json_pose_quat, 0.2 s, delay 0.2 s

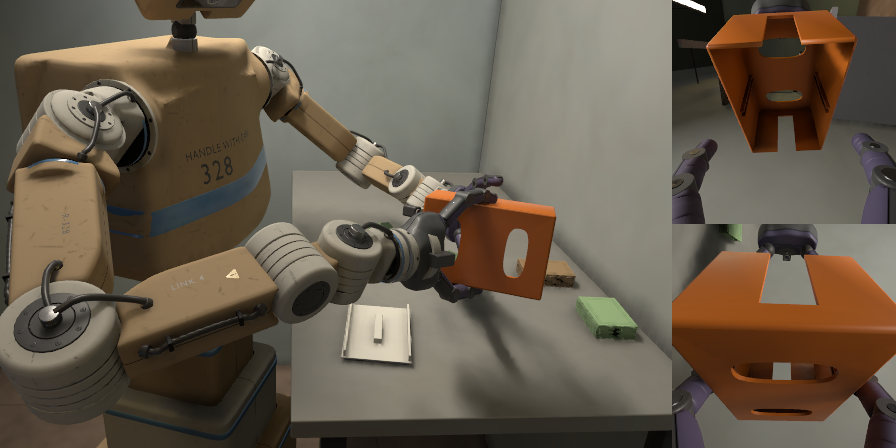R 504 -121 227, 57 80 -16, 2 19 98, 102, tips 0 -60 147, 0 58 147. L 511 -18 208, 45 -88 17, -2 -20 -98, 126, tips 0 72 146, 0 -72 147. Base. Camera 502 -837 533, -24 89 -38, 96 27 3
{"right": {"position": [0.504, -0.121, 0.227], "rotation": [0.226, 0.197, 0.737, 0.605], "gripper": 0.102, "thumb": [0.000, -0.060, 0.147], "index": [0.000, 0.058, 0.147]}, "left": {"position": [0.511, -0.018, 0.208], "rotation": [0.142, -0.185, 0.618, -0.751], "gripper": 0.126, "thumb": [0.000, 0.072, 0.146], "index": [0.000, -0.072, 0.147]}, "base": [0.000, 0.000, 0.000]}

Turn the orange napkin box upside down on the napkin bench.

{"right": {"position": [0.504, -0.122, 0.227], "gripper": 0.087, "thumb": [0.000, -0.043, 0.148], "index": [0.000, 0.030, 0.146]}, "left": {"position": [0.507, -0.069, 0.216], "rotation": [0.139, -0.188, 0.616, -0.752], "gripper": 0.120, "thumb": [0.000, 0.066, 0.146], "index": [0.000, -0.066, 0.147]}}
